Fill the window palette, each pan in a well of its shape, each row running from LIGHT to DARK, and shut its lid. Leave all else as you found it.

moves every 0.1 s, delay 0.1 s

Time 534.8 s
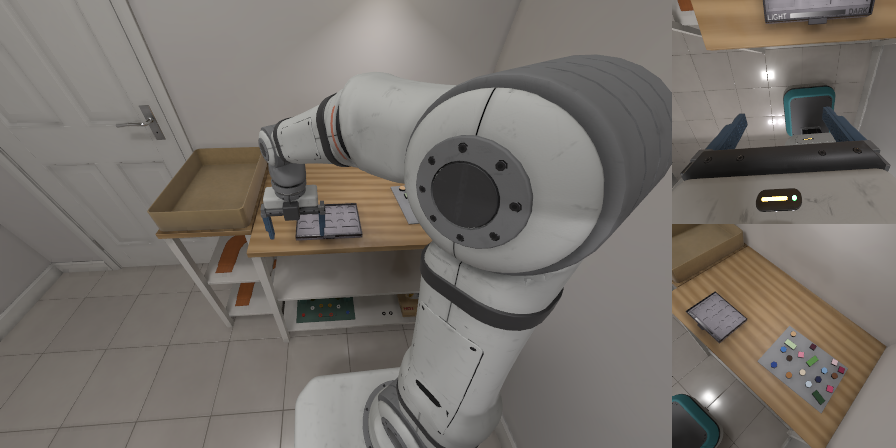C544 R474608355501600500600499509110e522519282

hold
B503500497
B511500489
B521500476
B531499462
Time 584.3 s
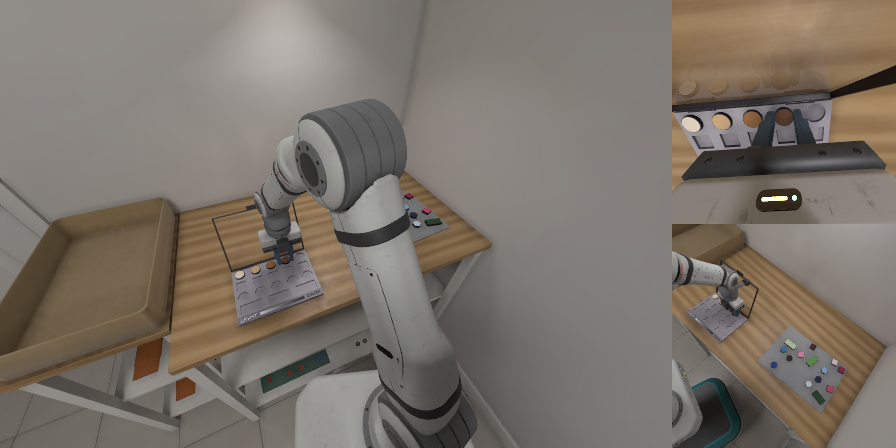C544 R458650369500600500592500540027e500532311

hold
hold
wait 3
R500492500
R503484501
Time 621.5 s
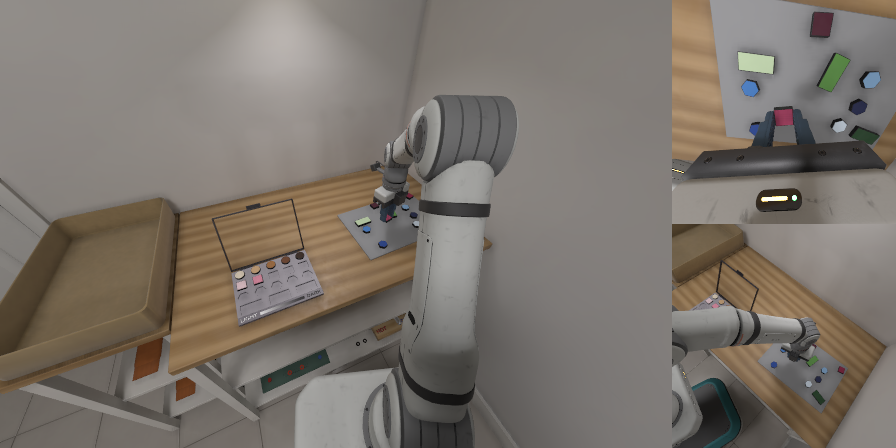C544 R538638402501600500579499561026e535533323

R449500472499505501500
R449500472500505500500
R450500472500505500500
R449500472499505501500
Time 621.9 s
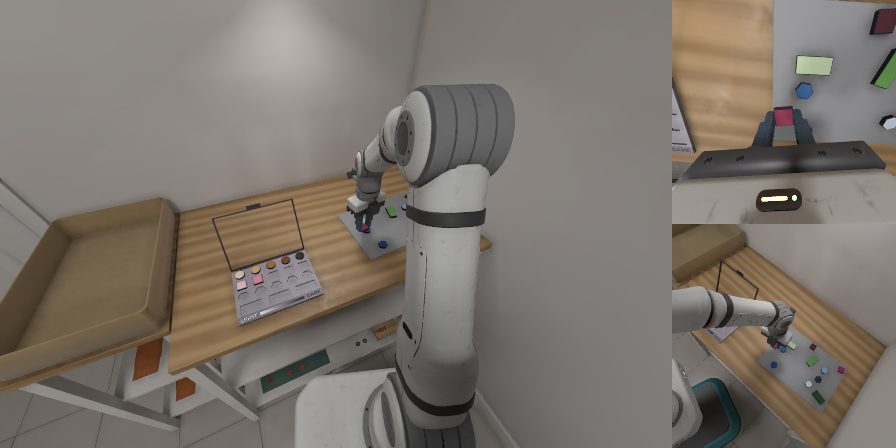C544 R517638391501600501583499555026e527529315

R449501472499505501500
R449501472500504501500
R449500473500504501500
R449500472499504501500
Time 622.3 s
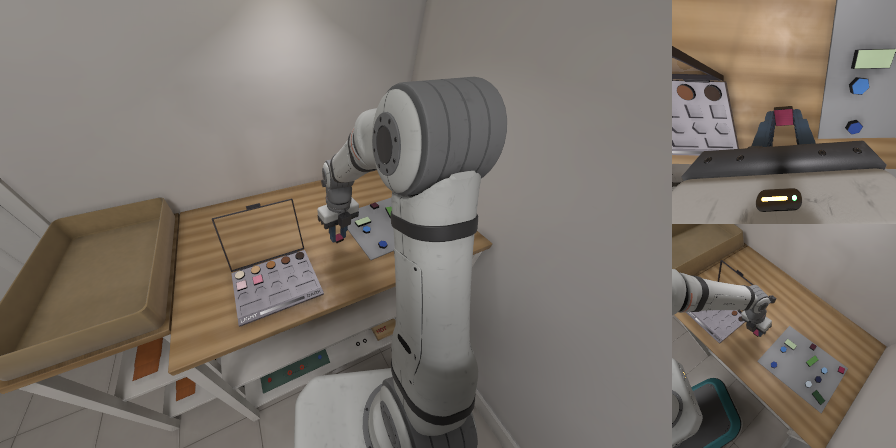C544 R497639380500600501587499550026e520526308

R449500472499504500500
R449500472500504500500
R449501473500504501500
R449502473499503501500
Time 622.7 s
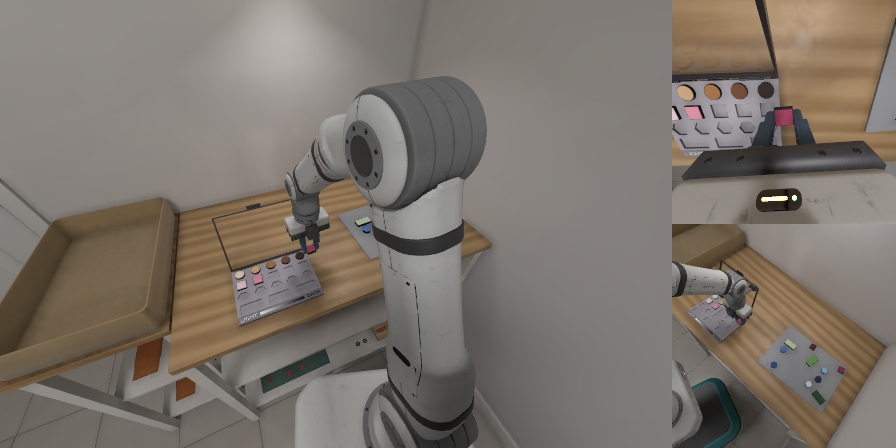C544 R476639368501600501590499544026e513525303

R451505474499503501500
R455508476
R465512481500502501500
R475515486
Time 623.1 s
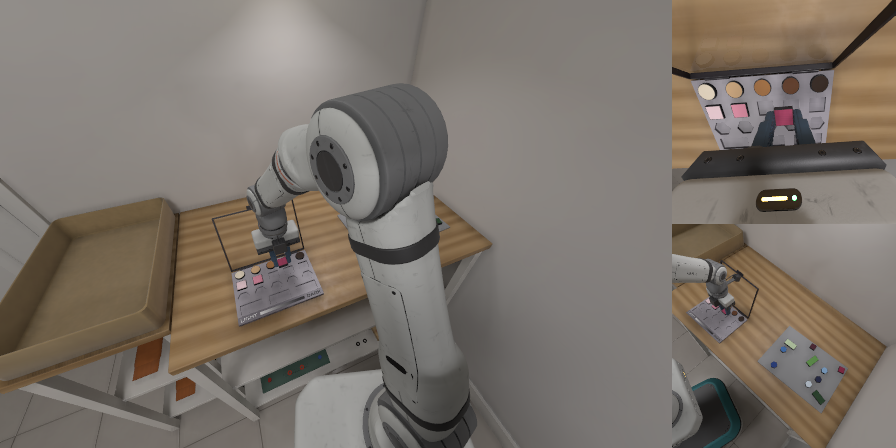C544 R457641358500600500591500541026e505526301

R486514492
R493510497
R498506499
R500502500
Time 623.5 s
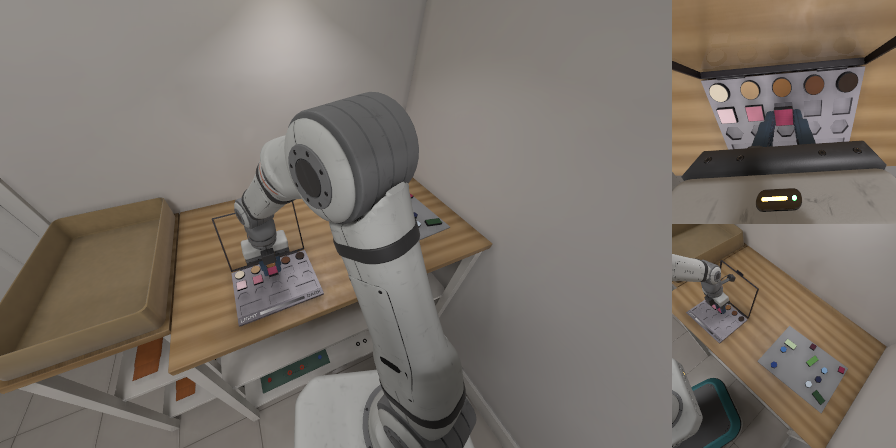C544 R451646355500600500592500540026e500528302

hold
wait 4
R500502500
R500504499
R500506499
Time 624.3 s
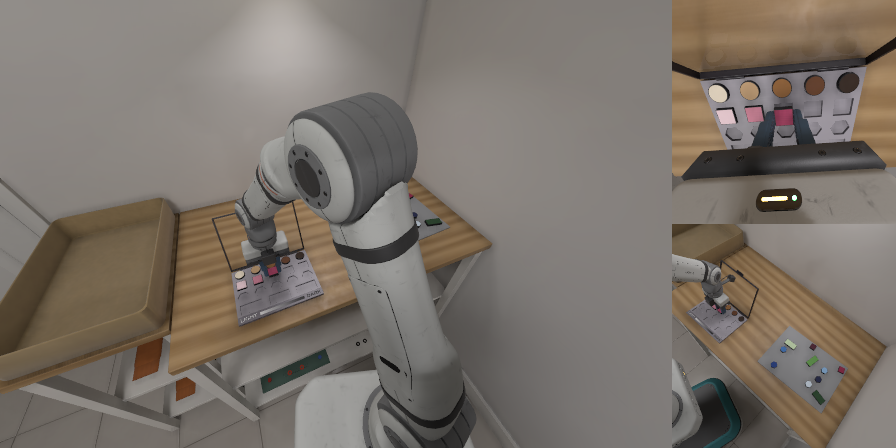C544 R452647355500600500592500540026e500528303

R500505500
R500505500
R500505500
R500504500
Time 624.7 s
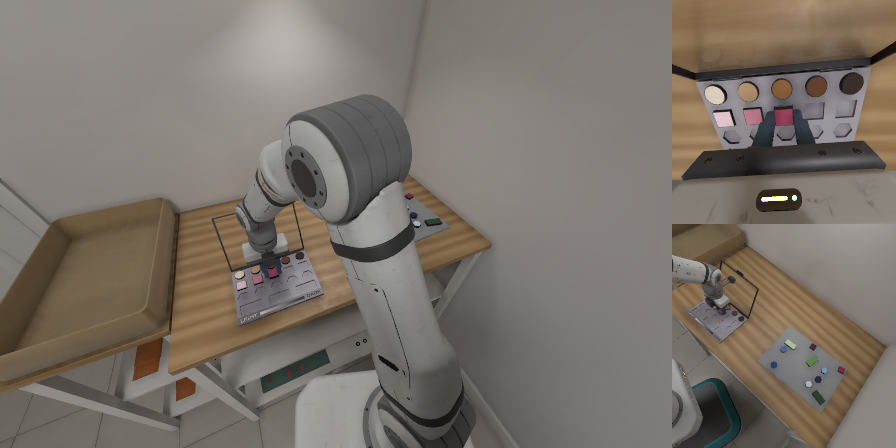C544 R452649355500600500591500540026e499529304

R500503500
hold
hold
hold
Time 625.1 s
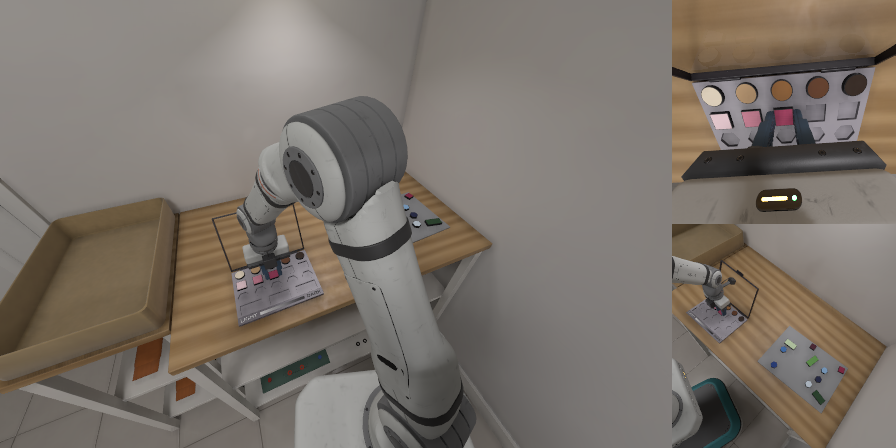C544 R452650355500600500591500540026e498530304

R500500500500500500510
R500500500500500500506
hold
hold
hold
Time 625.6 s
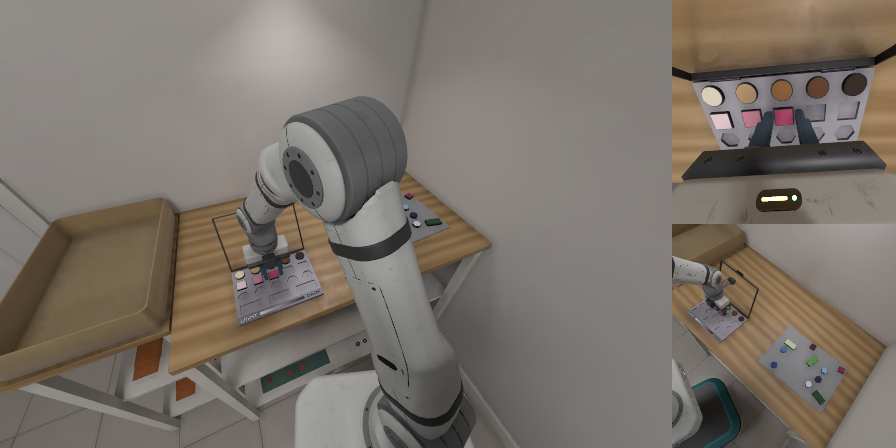C544 R452650355500600500591500540032e498530304

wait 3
R500492500
R502484502
R511477509
R523476517500499500504
R534480527
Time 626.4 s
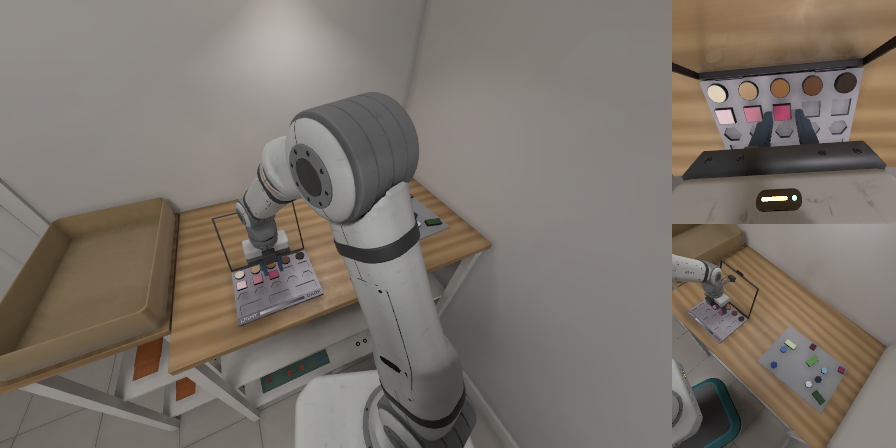C544 R453645357500600500591500540032e501528303

R541487533500498500500
R545494536500498499500
R546498537500497499500
R547500536
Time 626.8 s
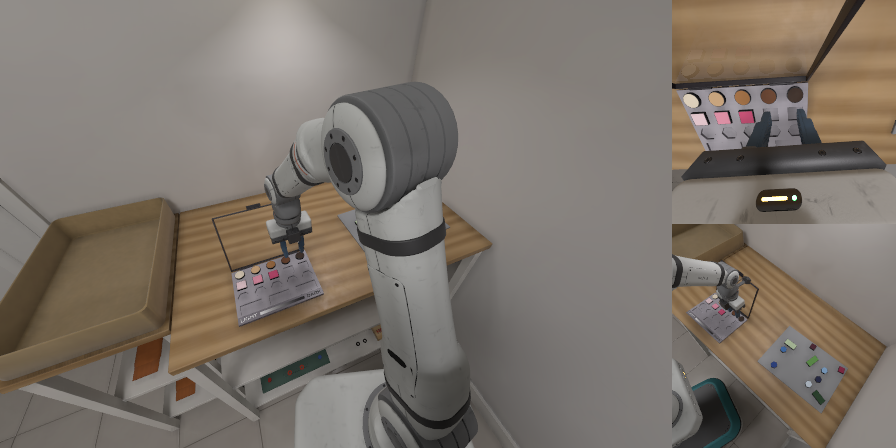C544 R469639369499600500590501543036e509526304

R547500537501497500500
R546499537501497500500
R546500537501497499500
R546500537500497499500
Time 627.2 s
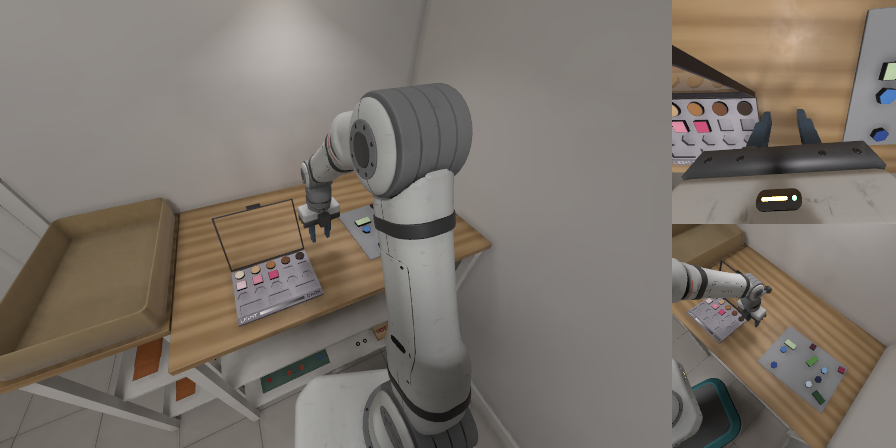C544 R488639384499600500589501546036e515528312

R546500536500497499500
R546500537501497500500
R546500537501497500500
R547500537501497499500
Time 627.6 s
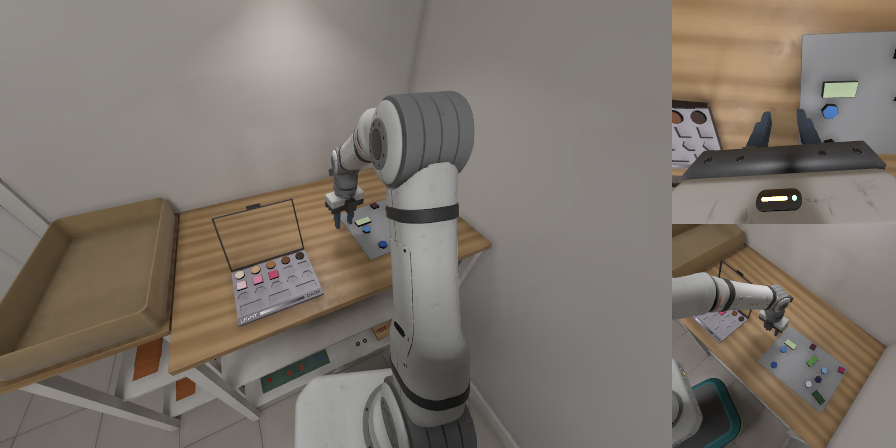C544 R506639398500600500587501550036e521532320

R546500536500497499500
R545500536500496499500
R546500536500496500500
R546500536501497500500
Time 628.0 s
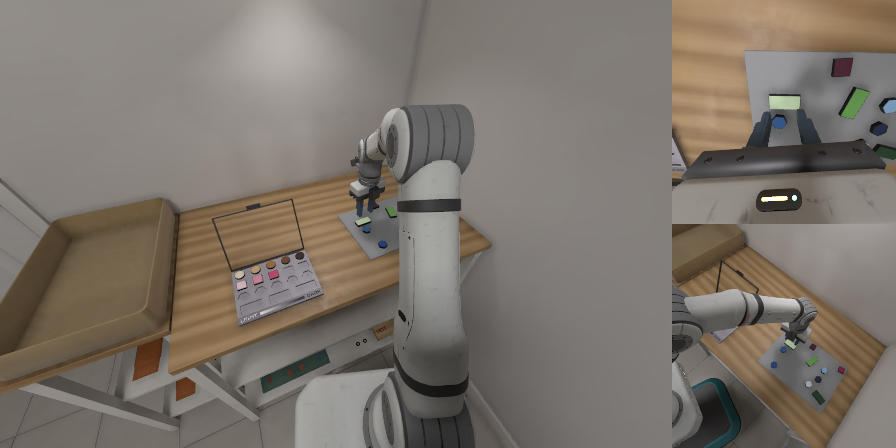C544 R525639413500600499584501554036e528538331

R546500537501498500500
R546500537501497499500
R546500537501497499500
R546500536501497500500
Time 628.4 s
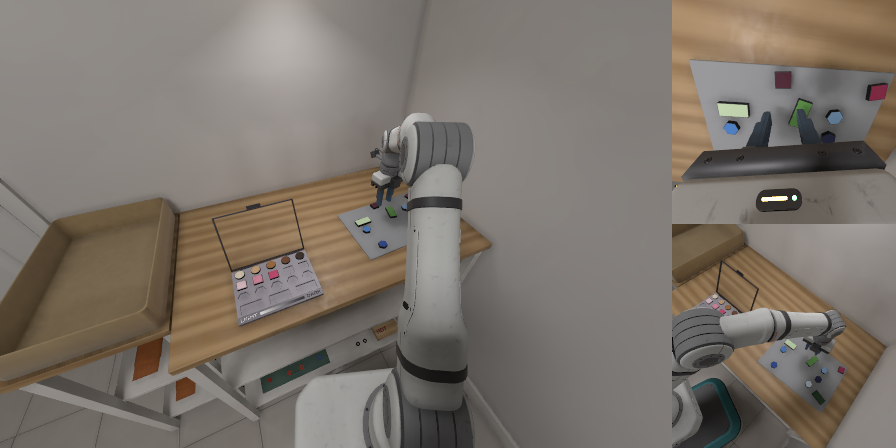C544 R544639428500600500582501558036e537548341

R545501536500498500500
R544505534500498500500
R540508532
R533512525501499499500
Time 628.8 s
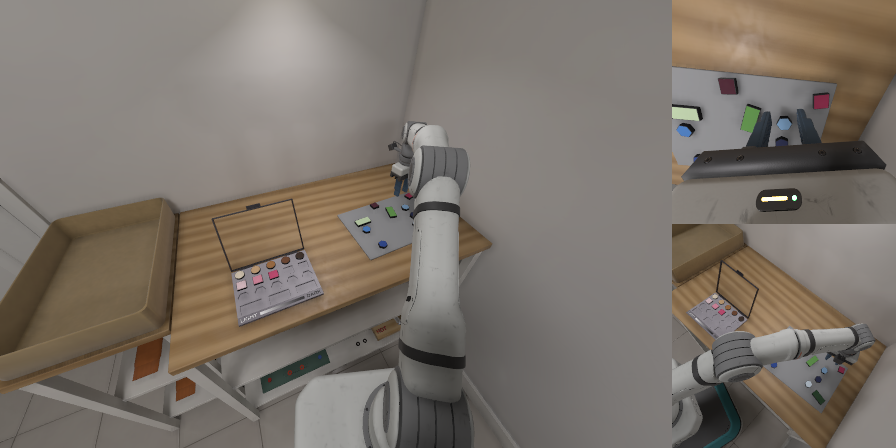C544 R562639442499600499580501560036e546565353

R523514519
R513514511
R506511506
hold
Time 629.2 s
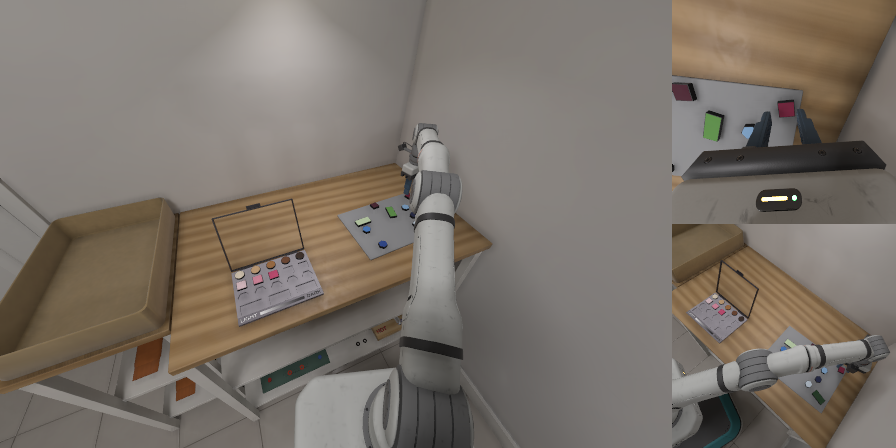C544 R573645450500600500579500561036e552582360

hold
hold
hold
hold
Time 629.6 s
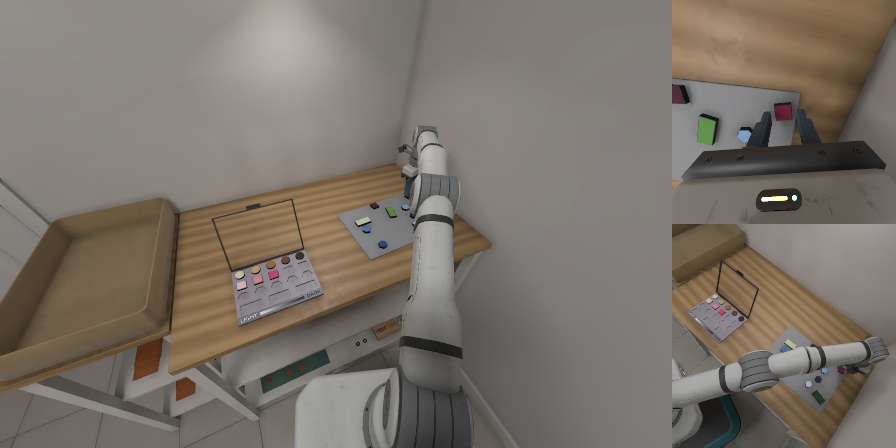C544 R573646451500600500579500561036e552583361

R500504499
R500508499
R500510499
R500508500
R499505500
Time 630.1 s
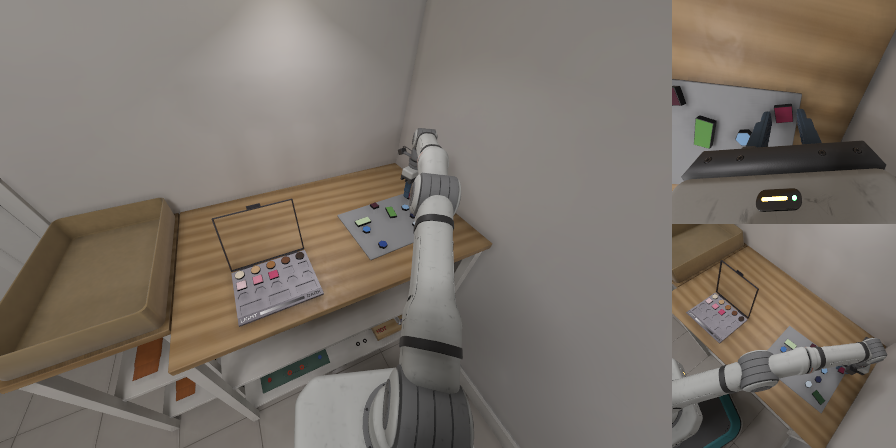C544 R573649451500600500579500561036e552583361

hold
R500500500
R500500500500499500487
hold
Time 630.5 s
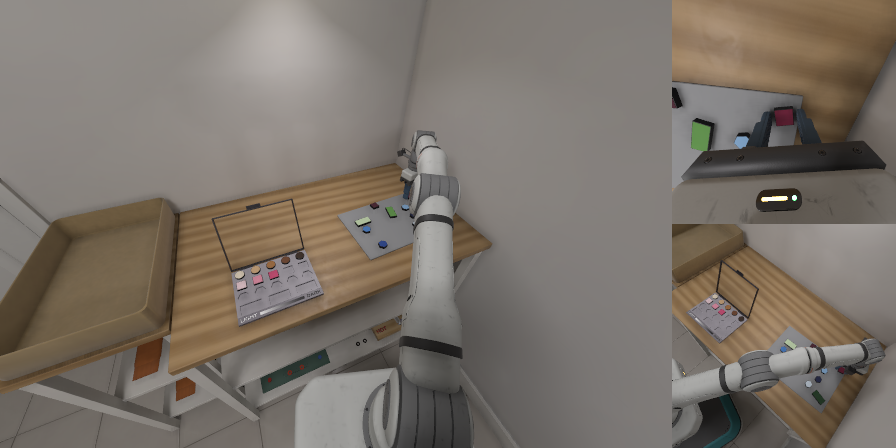C544 R573650451500600500579500561036e552583361

R500500500500500500500
hold
hold
R500499499500500500495
hold
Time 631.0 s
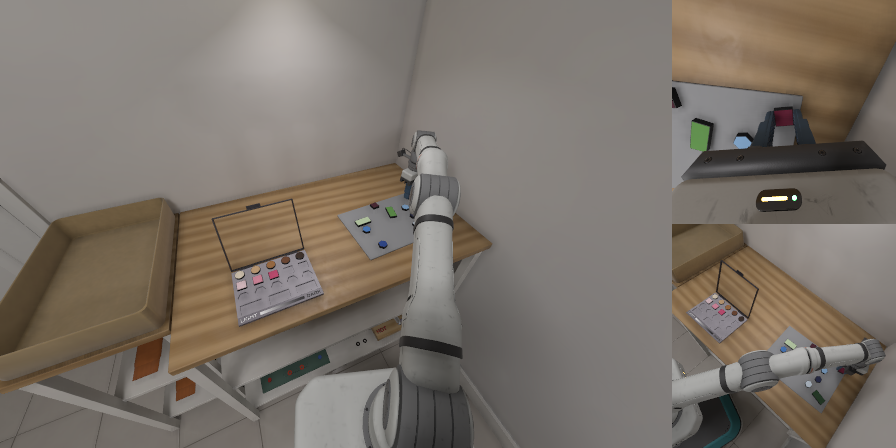C544 R573650451500600500579500561026e552583361

R500499500
hold
hold
R500492499
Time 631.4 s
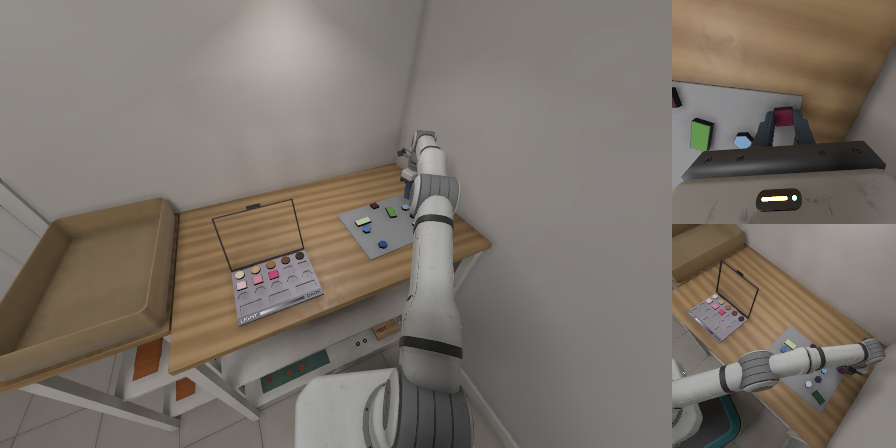C544 R573650451500600500579500561026e552583361

R498484498
R491475492
R480473484500501500500
R468476474500502500500
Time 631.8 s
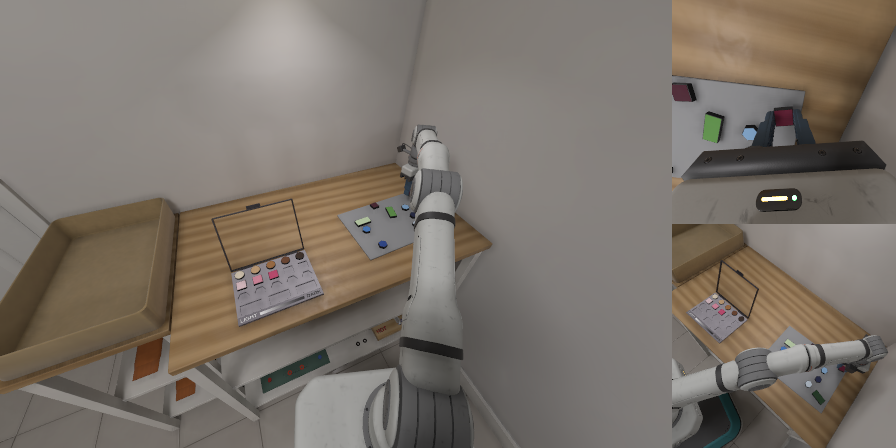C544 R571643449500600500579500561026e551579359

R460485466500502500500
R455493462499502500500
R454496462499503501500
R454499462499503501500
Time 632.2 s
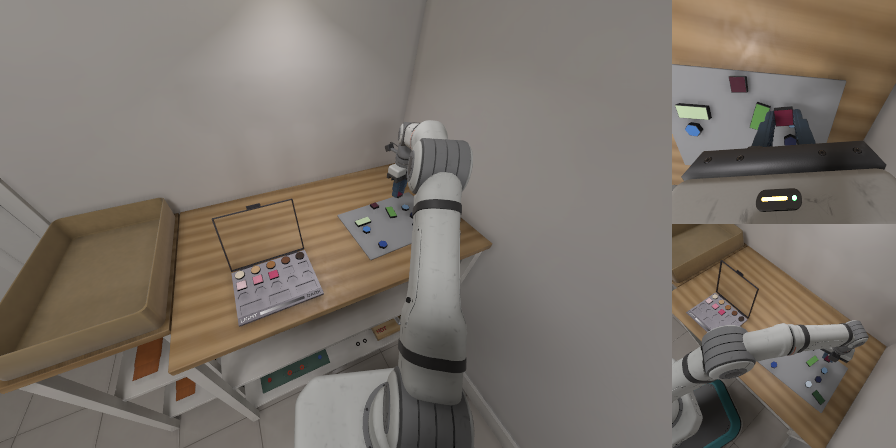C544 R554638436501600500581499559026e543557348

R454500462500503501500
R454500462500503500500
R454500462499504500500
R455500462499504500500
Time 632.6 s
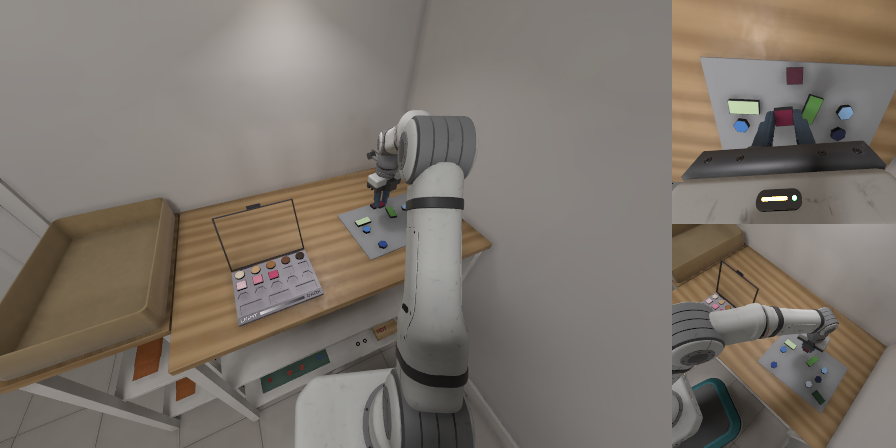C544 R536638420500600501583499555026e534543336

R455500462499504500500
R454500462500503501500
R454500462500503501500
R454500462499504501500
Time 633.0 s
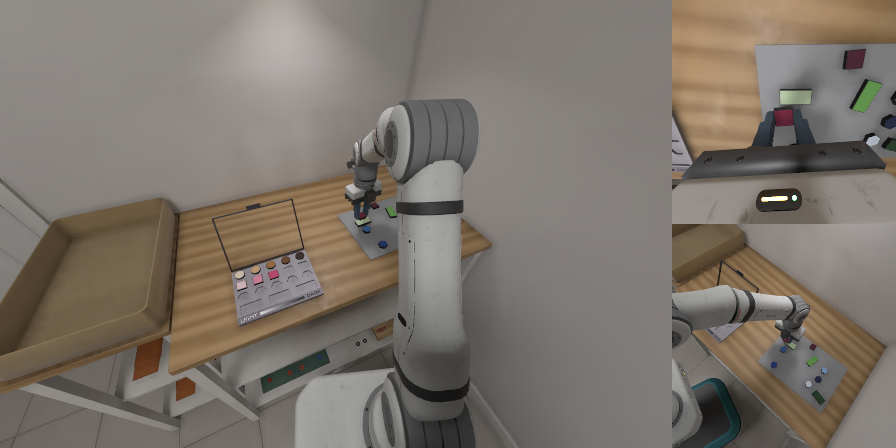C544 R517638405500600501586500551026e526535326

R454500462499504500500
R454500462499503500500
R455500462499503500500
R455500462500503501500
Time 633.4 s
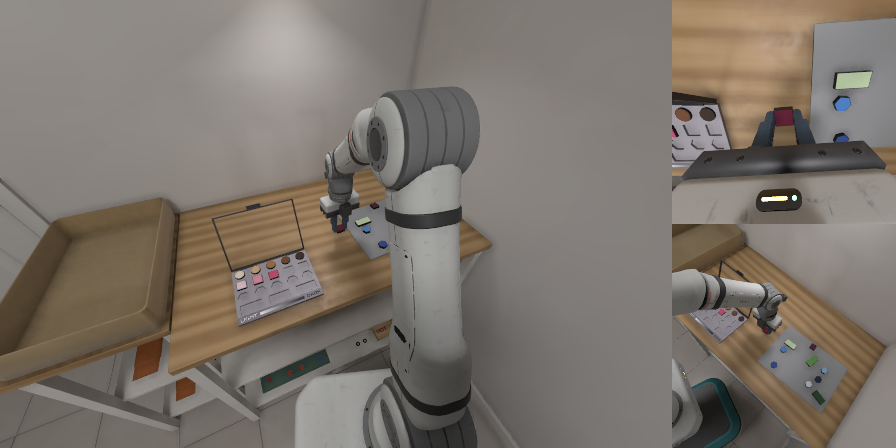C544 R498638390501600500589499546026e519530316

R454501462500503501500
R454500462499503501500
R454502462499503500500
R456504464
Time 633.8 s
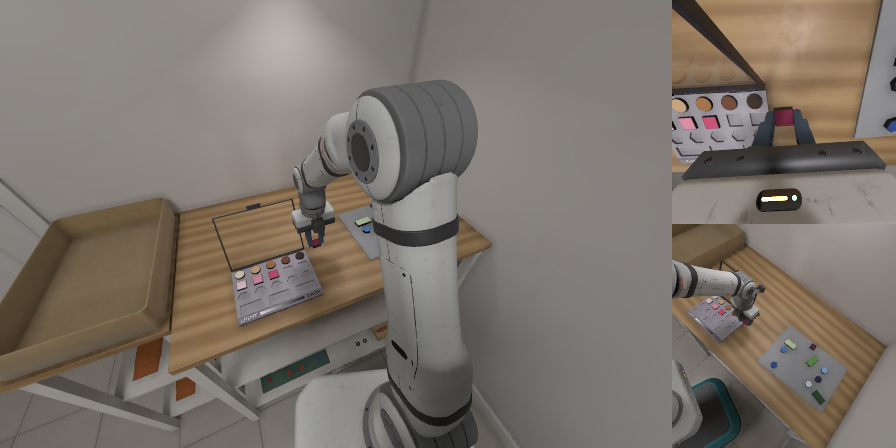C544 R480639374500600500591500542026e513527307

R460507466500502501500
R468512473
R476515481499501501500
R486514489
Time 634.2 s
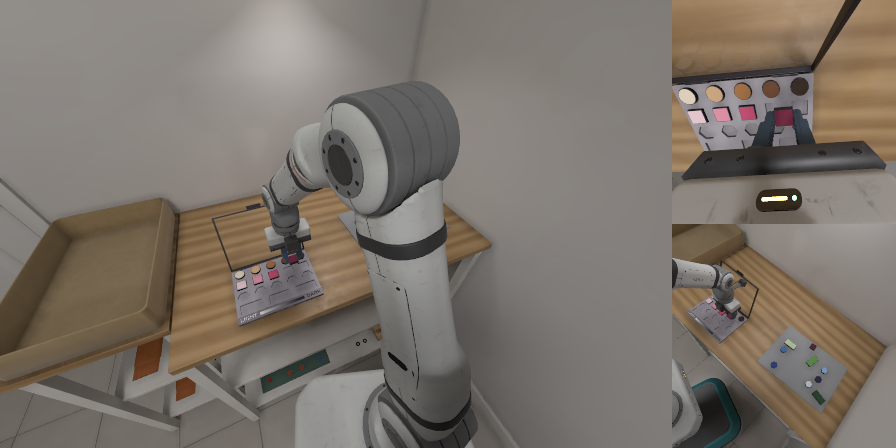C544 R465642362500600501592500540026e508526302

R494511495
R499506498
hold
hold
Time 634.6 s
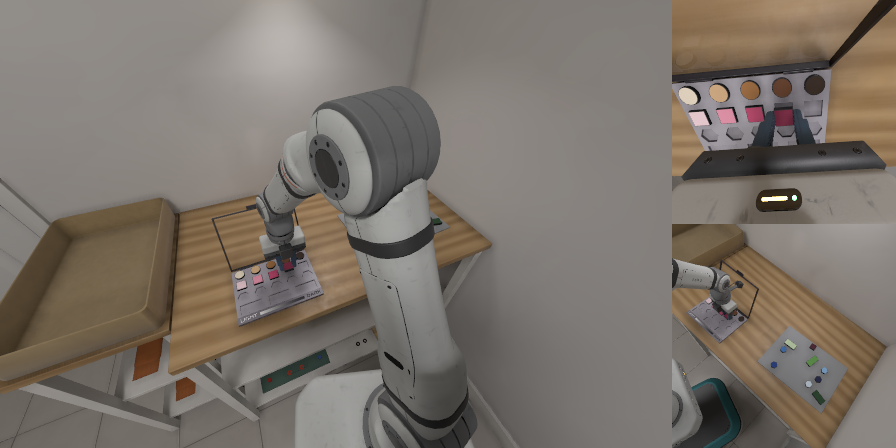C544 R462646360500600500592500540026e505527304

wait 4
R500502500
R500505500
R500506500
R500505500
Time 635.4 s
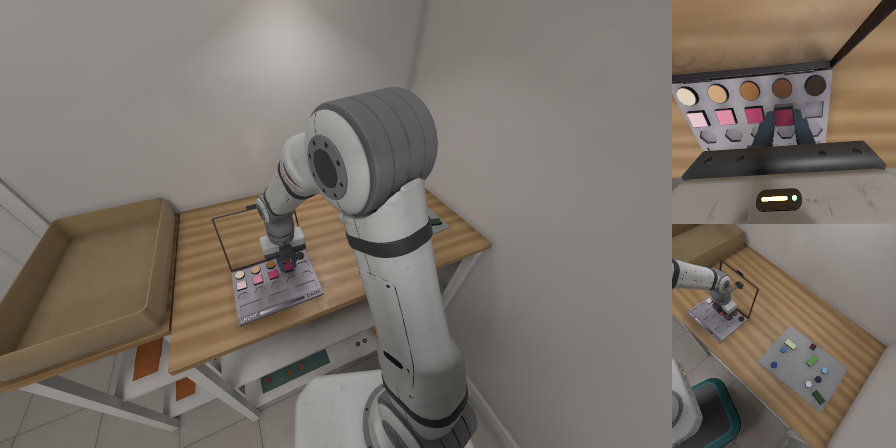C544 R462648360500600500592500540026e504528304

R500505500
R500505500
R500504500
R500503500
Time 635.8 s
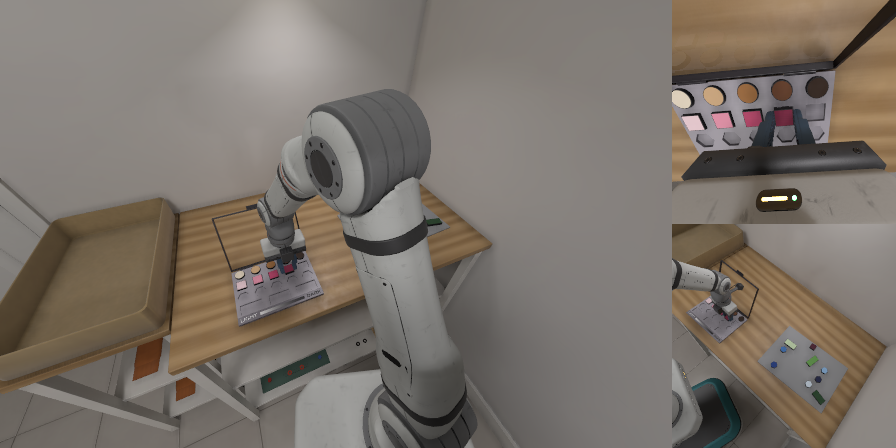C544 R462650360500600500592500540026e503528305

hold
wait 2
R500500500500500500510
R500500500500500500506
hold
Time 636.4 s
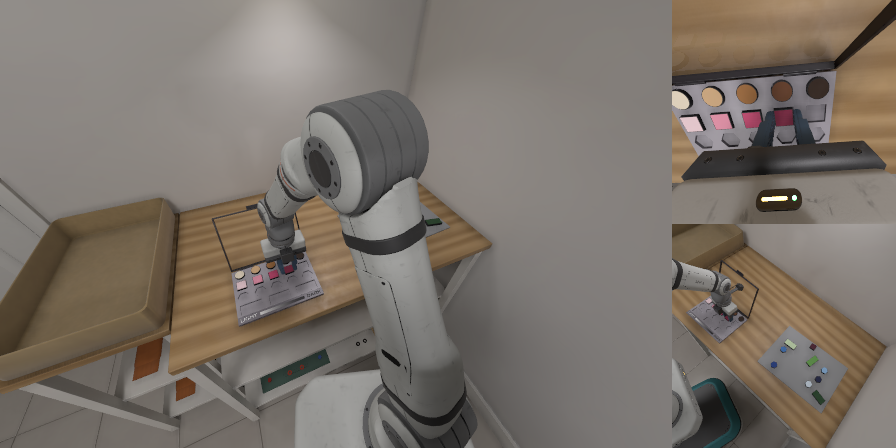C544 R462650360500600500592500540026e503529306

hold
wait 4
R500493500
R502485501
R512479509
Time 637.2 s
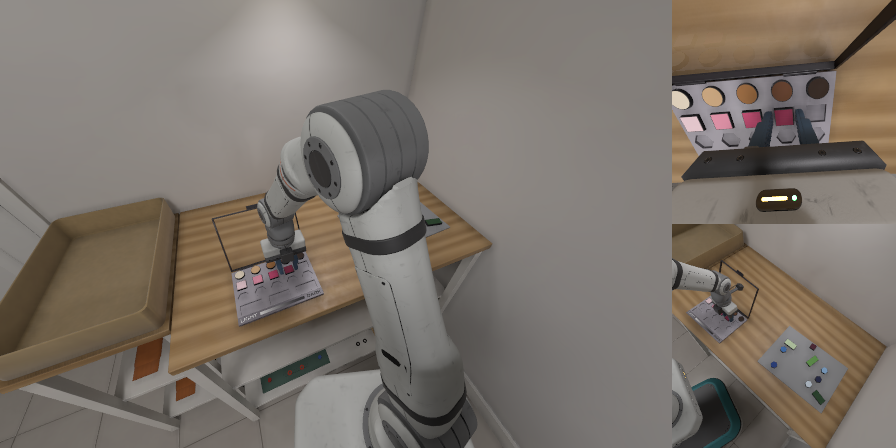C544 R462650360500600500592500540032e503528305

R523479519500499500504
R533483529
R539488534500499500500
R542492538501499500500
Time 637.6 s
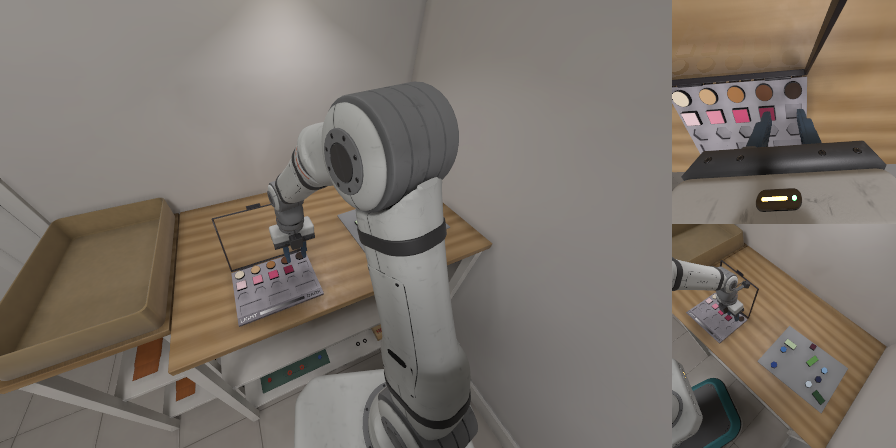C544 R470642366500600500591501541036e509526304

R543494539501498499500
R541495540501498499500
R540497541500498499500
R540498542500498500500
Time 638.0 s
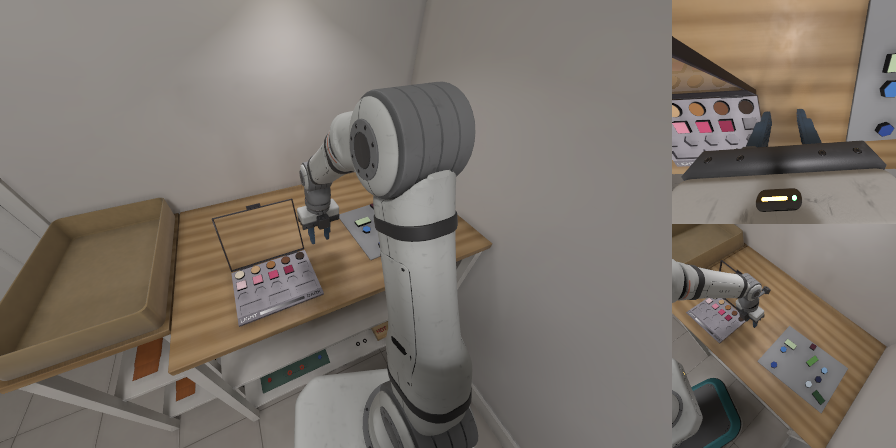C544 R487639382500600500590500543036e515528310

R540498542500497500500
R539498542501497499500
R538500542501497499500
R538502542
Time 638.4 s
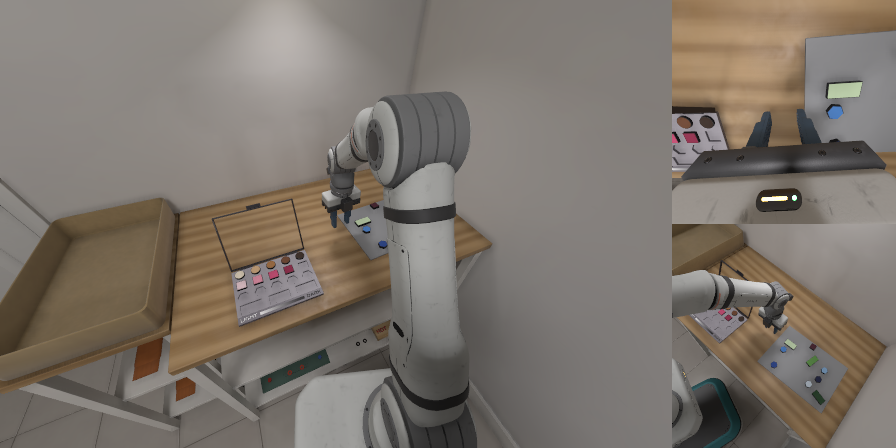C544 R503638399500600500589501546036e520532321

R539503543500498500500
R538504543
R537506542501498500500
R535508540
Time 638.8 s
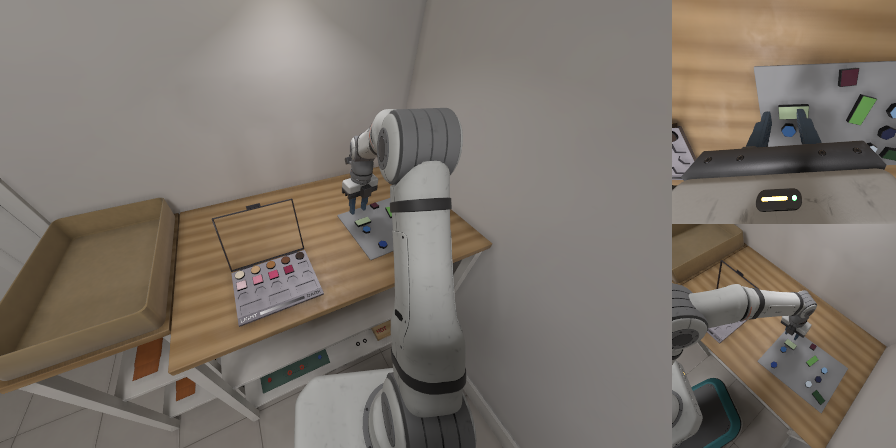C544 R519639416500600499587501549036e526541333

R532510537501499499500
R526511531
R520511524
R513509515
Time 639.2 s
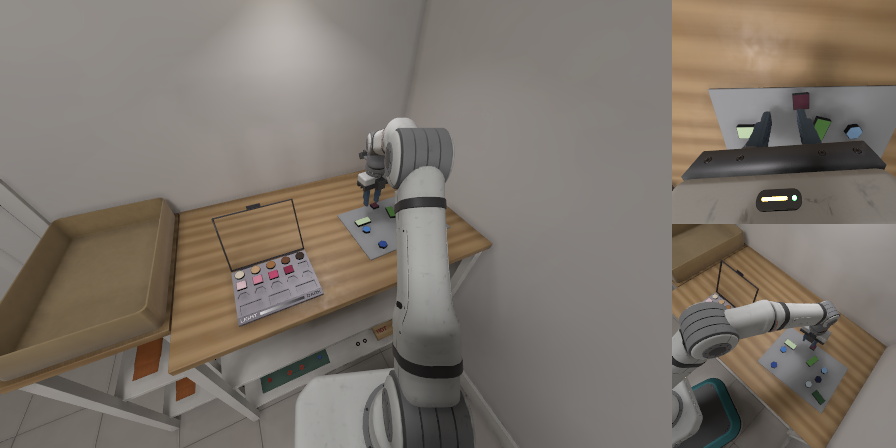C544 R532643431500600499587500550036e531552344

R507507508
R503504503
hold
hold
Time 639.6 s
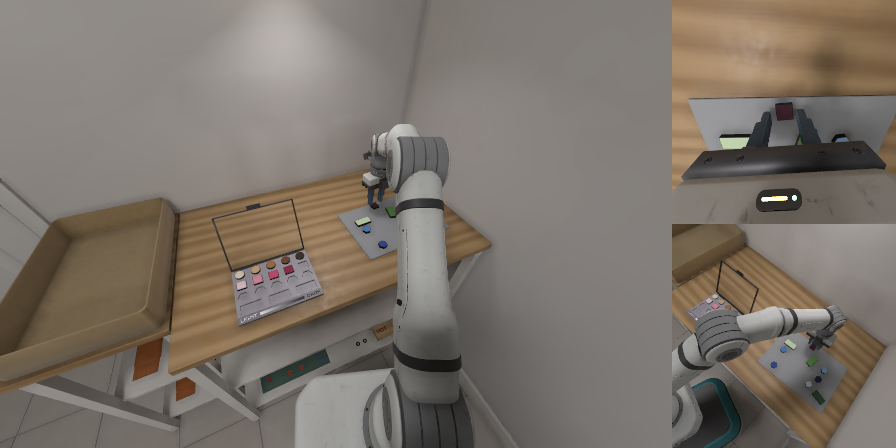C544 R536646436500600500587500550036e533556348

hold
hold
R500504499
R500508499
R501509499
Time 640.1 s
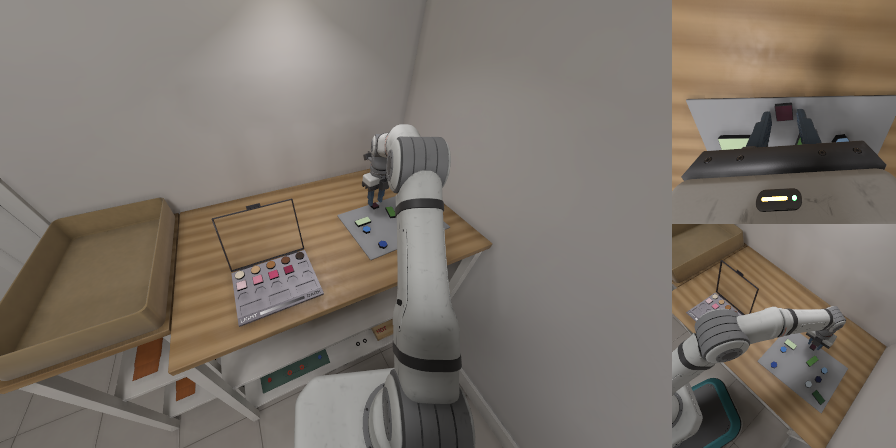C544 R536647435500600500587500550036e533556348

R501507500
R500505500
hold
hold
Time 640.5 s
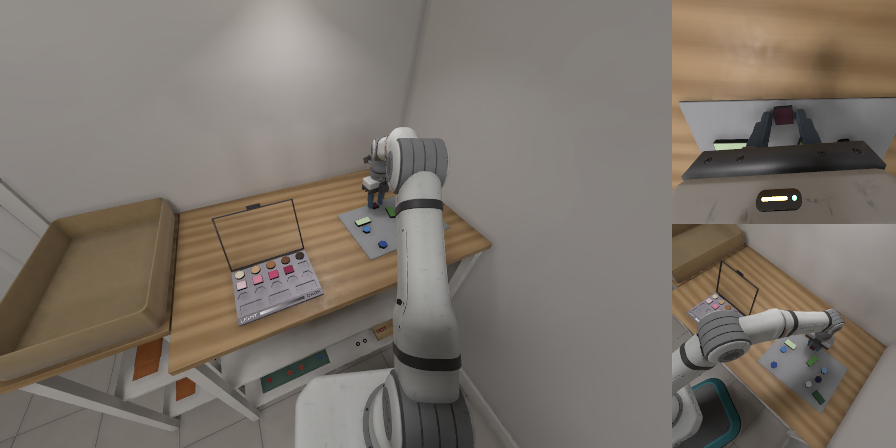C544 R536650435500600500587500550036e533557349

R500500500500500500487
hold
hold
hold
hold
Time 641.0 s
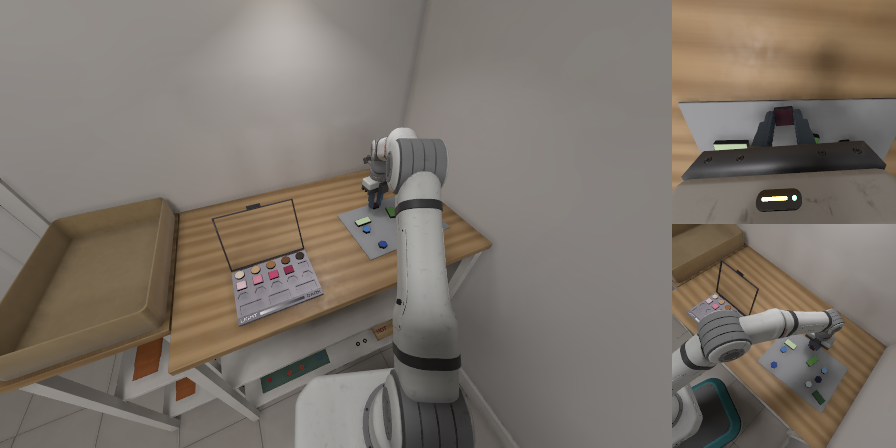C544 R536650436500600500587500550027e533557349

hold
R500499499500500500495
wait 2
R500500500
hold
R500499500
R500492500
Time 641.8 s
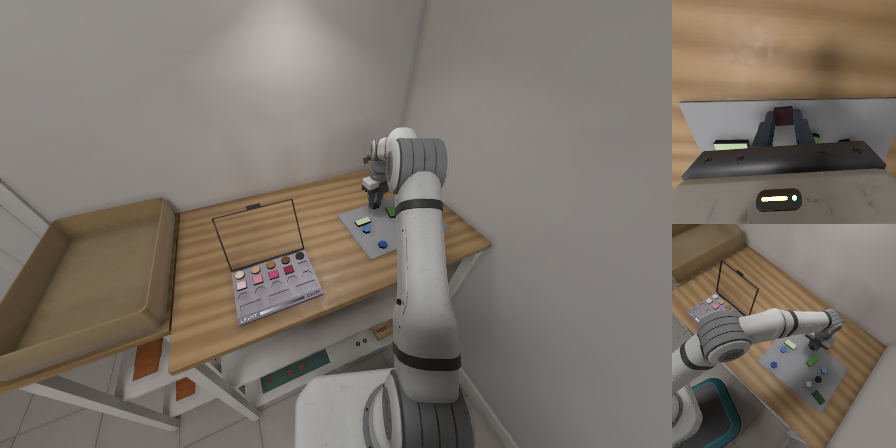C544 R536650435500600500587500550026e533557349

R499484498
R492476491
R483472481
R473477469500501500500
